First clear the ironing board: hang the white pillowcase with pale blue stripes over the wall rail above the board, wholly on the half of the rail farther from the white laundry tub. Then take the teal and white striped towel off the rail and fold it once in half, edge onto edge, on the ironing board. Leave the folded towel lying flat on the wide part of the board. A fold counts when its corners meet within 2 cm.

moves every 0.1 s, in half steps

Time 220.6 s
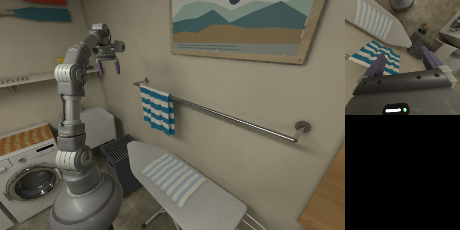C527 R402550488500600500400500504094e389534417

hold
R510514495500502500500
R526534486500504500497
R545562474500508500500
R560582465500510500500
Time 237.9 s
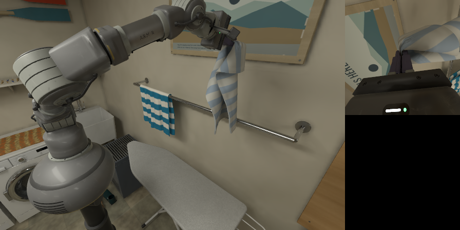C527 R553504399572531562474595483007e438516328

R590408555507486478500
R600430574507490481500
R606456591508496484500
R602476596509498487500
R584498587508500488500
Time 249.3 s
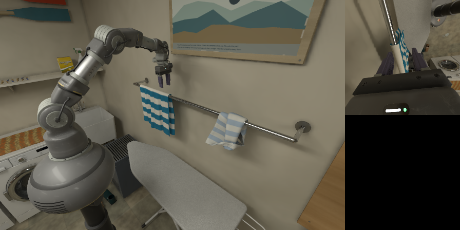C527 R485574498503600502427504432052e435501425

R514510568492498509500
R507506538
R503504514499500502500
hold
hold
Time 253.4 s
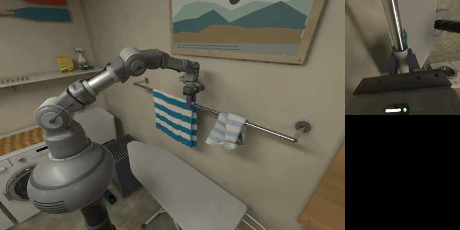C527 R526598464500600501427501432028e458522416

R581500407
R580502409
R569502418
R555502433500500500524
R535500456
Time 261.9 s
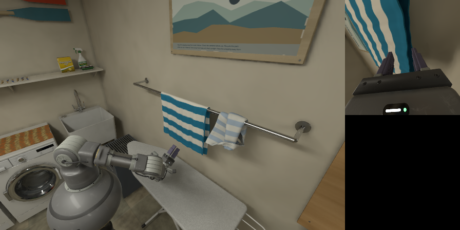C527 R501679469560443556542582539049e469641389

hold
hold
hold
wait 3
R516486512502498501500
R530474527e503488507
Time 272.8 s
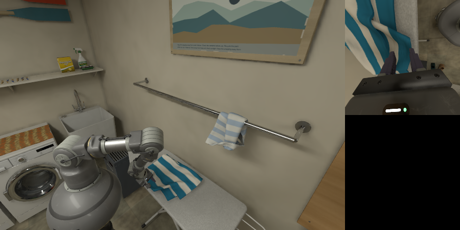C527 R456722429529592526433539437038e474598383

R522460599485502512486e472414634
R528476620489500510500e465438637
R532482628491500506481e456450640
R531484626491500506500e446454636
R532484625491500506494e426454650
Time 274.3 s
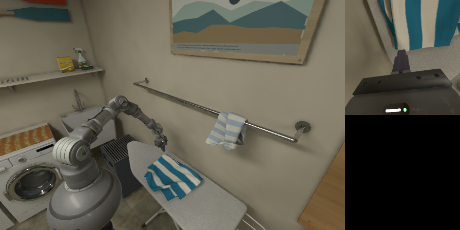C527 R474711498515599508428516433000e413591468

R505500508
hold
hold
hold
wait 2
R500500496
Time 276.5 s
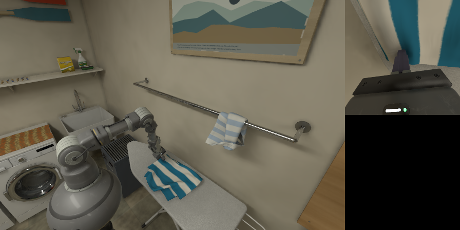C527 R473732494525592530432539438000e454600440

R502520504
R514508516
R526508531
R537506543
R542504546
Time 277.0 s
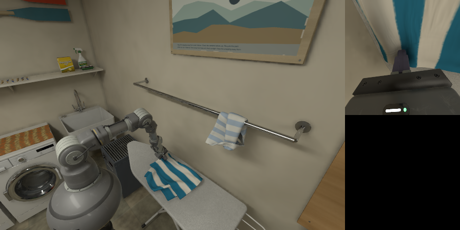C527 R477734498524592531431539438000e452603443

R544500547
R543500549
R543500551
R543498551
R543498549
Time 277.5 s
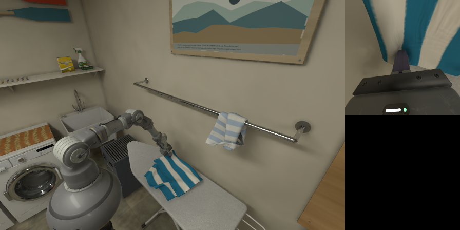C527 R486733508524592531431539438000e437609457

R537498543
R524500529
R512494515
R504470505
R502442497
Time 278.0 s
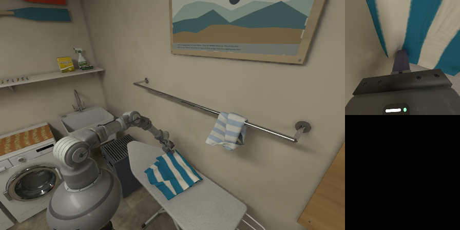C527 R490731513524592531431539438000e431614461

R508422479498500499500
R517422454497500498500
R532448421496500495500
R543478392496502495500
R550502373494502494500
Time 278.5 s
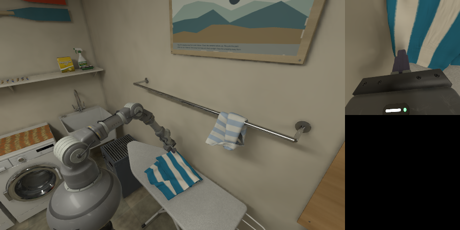C527 R496720499527592529432540438000e438597455

R552508370493502496500
R552510370493502496500
R550510370494502494500
R551510369494502494500e578494389
R552508370494502494500
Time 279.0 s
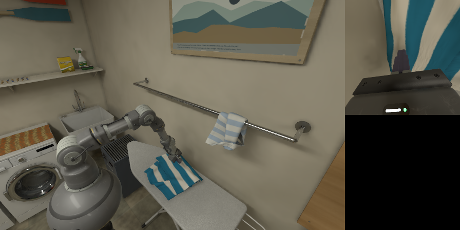C527 R507722472532591525434540437000e459593432

R551510371494502494500
R551510371494502494500
R551510371494502494500
R549512375494502494500
R540524397
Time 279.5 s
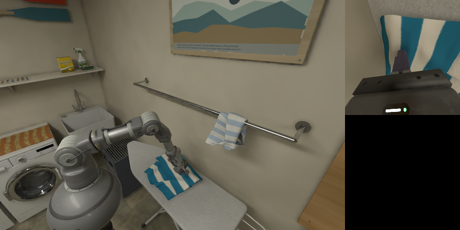C527 R518724445536591521435541436000e469594411

R530538424497502498500
R515550458
R507552481
R500538496
R503518502
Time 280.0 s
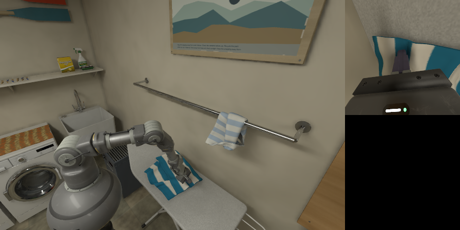C527 R520733437537591519434540436000e472602404

R519504515
R534502529
R550502541
R555502544
R558500547
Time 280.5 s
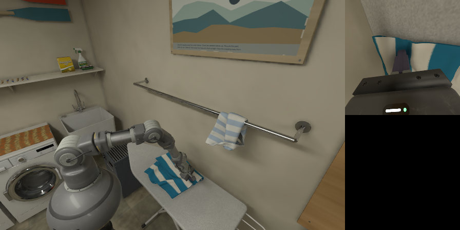C527 R528733443537591519434540436000e470606412

R558502547
R557502548
R557500548
R554500546
R549502543
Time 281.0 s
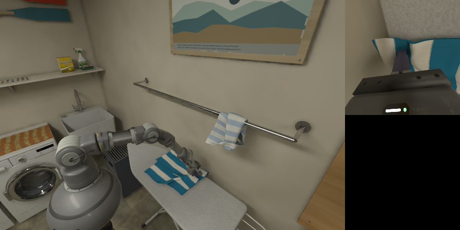C527 R540733453536591519434540436000e465616423

R532502528
R516494515
R506468506
R502440501
R493412493500500500500
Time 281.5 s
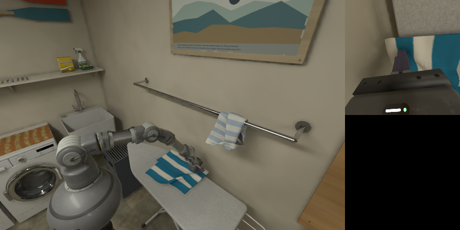C527 R543728456537591519434540436000e464616426

R477406480498500503500
R447426457494500510500
R419454434491500518500
R396480417488500523500e494410480
R388490407488500523500e495424478
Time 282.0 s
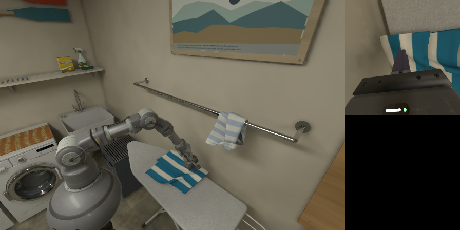C527 R529716444529595515431531434000e464594422

R384498407488500526500
R382500406488500526500
R383500404487500527500
R385500405486500526500
R387500406487500525500
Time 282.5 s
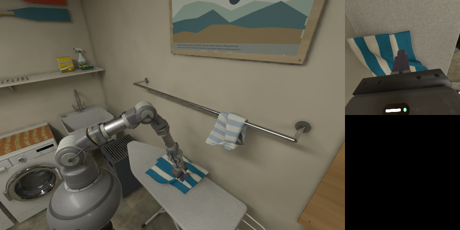C527 R505715425512599507428513432000e463581416

R392500409487500525500
R406498421489502521500
R426498438491502518500
R454498464
hold
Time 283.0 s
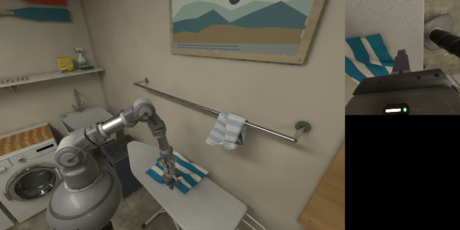C527 R489715412500600501427501432000e463576412

hold
hold
R498500499
hold
hold
hold
R499500502
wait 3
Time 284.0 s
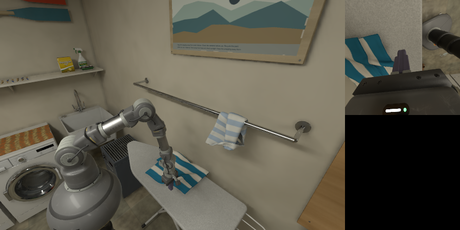C527 R489715412500600500427500432000e463576412

R521510508
R545520519e503534528
R573534530
R590540538
R597544541
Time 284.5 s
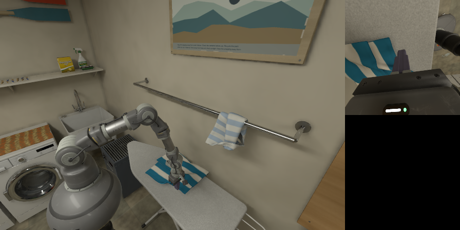C527 R501721417499600500426499432000e464584417

R596546540
R577550532499498497500
R553554522
R526558512
R510554504
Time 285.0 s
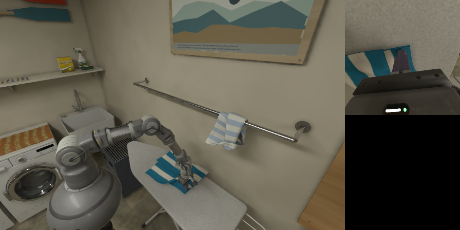C527 R514732422499600499427499432000e466602421

R503538499
R498518496
R485504483
R469502466
R456502450
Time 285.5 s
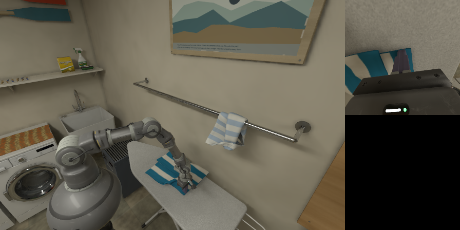C527 R511735419501600500427500432000e467605419

R451502443e510472469
R448502441
R448502441
R446502439
R446502439
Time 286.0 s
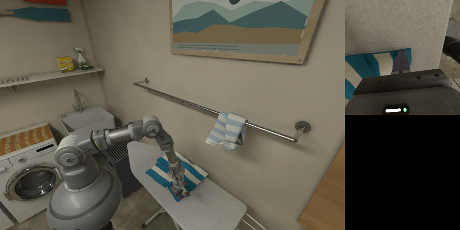C527 R501735407501600500427501432000e469598411

R446502439
R447502442
R450502444
R454502449
R466502464
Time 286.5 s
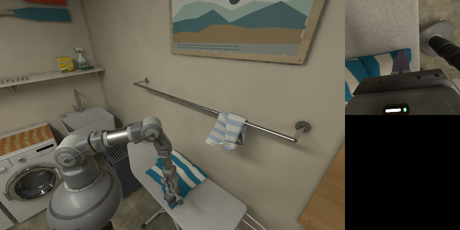C527 R491735396501600500427501432000e472594399

R480496480
R493472493
R497444498
R499414502
R495400508e472410511
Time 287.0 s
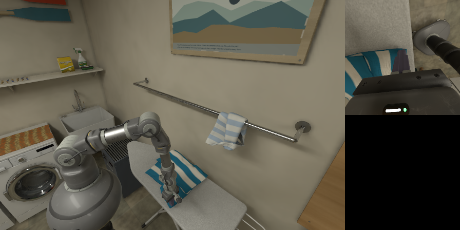C527 R490726395501600500427500432000e470587397

R481408533
R465426563
R448456593
R439480610
R434494619
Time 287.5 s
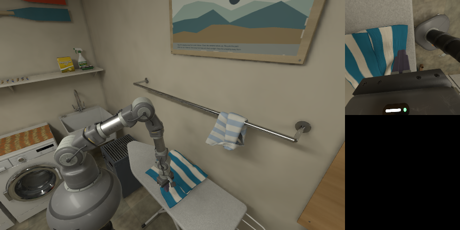C527 R481714410501600500427500432000e463573407

R432500621
R434500622
R434500622
R434500622
R433498623
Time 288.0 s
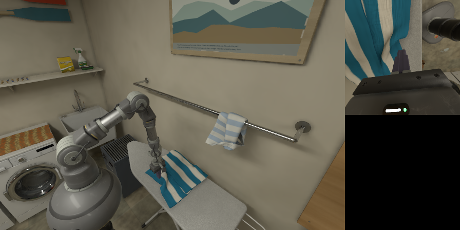C527 R467714436500600500427500432000e453572429

R431500622
R432500621
R434500619e407508593
R436498616e405510586
R444498599e414512571
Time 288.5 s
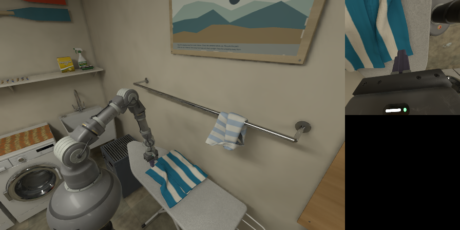C527 R453714462500600499427500432000e435574450

R457498579e432510551
R474500548e460508529
Re482504513
hold
hold
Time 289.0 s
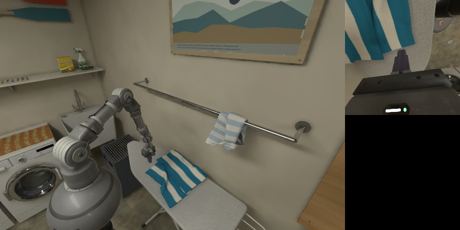C527 R449714470500600500427500432000e425575457

hold
hold
R494518494
R486540489
R479564484
R476574485502502501500
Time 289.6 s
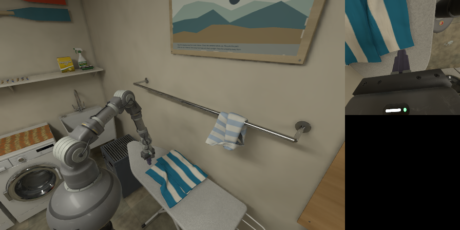C527 R447720468500600500427500432000e428579457

R481572485
R487566491
R493556496
R497550498
R500532500
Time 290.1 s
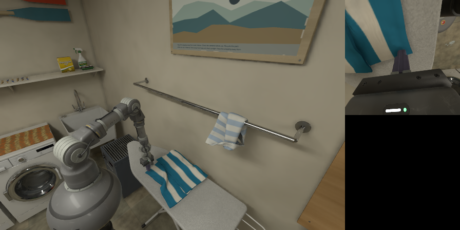C527 R444733467500600500426500432000e434591457

R498516499
R483504501
R466500502
R451502502
R446500503
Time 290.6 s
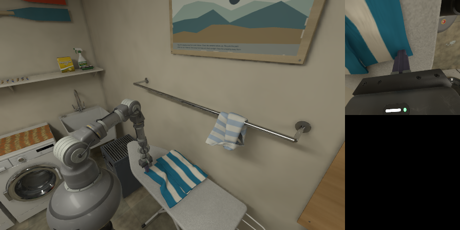C527 R440735467500600500426500432000e433593458

R444500502
R444500502
R444502502
R444500502
R447500502
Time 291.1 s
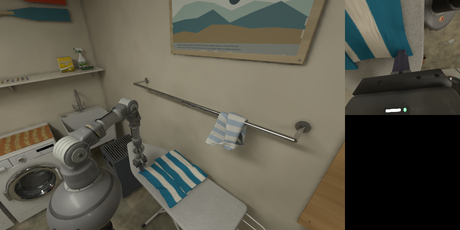C527 R430735467500600500426501432000e429592460

R448500503
R464502501
R481496500
R493472500
R496440500
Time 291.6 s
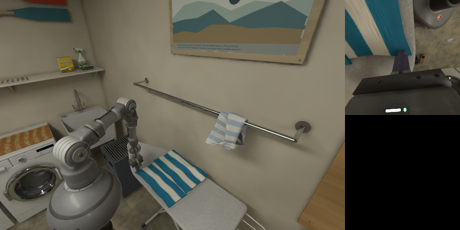C527 R423734468500600500426500432000e426591462

R500410500
R508396503500500500510
R531404518
R557422537499500502522e444436498
R587450558
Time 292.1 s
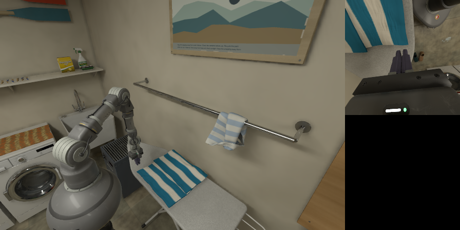C527 R427716470500600501426500432016e419573459

R604474571500500500517
R612492577
R612498574498500499507
R599500564
R578500552
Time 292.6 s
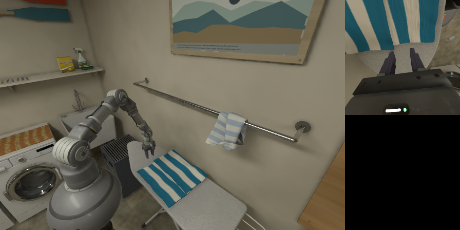C527 R449712485499600499426499432040e415579463

R549500531
hold
hold
hold
hold
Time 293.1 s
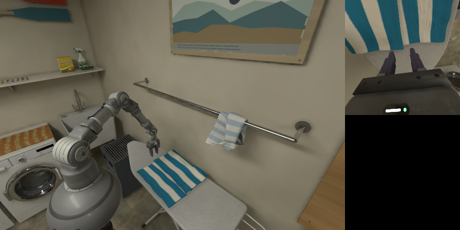C527 R455713489499600500426499432040e417583464

R501522506504502498500
R501544513504504498500
R504568519505508496500
R505578522505510496500e501572517
R504576517503508495500e500570514
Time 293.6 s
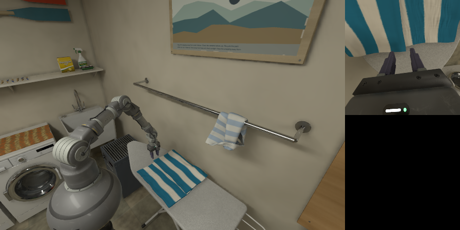C527 R456722492501600502424502435040e418591466

R502566511e504562509
R501556506502502497500e507550504
R501548503
R500532500
R500516500502500501486
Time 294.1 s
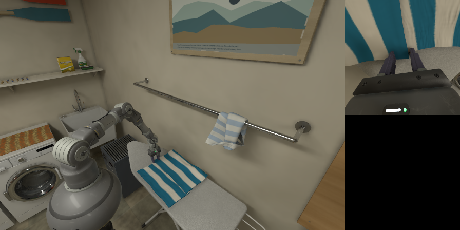C527 R456734493503600503422504437040e419603467

R502504501
R502500501500500500490
R504500505500500500490
R506500506500500500490
R511500509500500500490
